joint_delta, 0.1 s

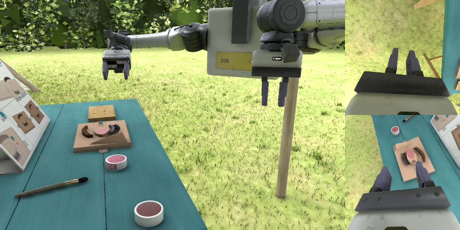R joints 58 83 -59 130 -111 36 22, 481 -310 184, 71 47 -53, 55 -83 0, 60. L joints 105 41 -102 91 -86 84 62, 596 244 179, 12 3 -99, 24 -97 0, 22. Torso joints 252. Base. Camera 1219 372 330, -82 -50 -29, -52 85 -1

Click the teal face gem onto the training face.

done
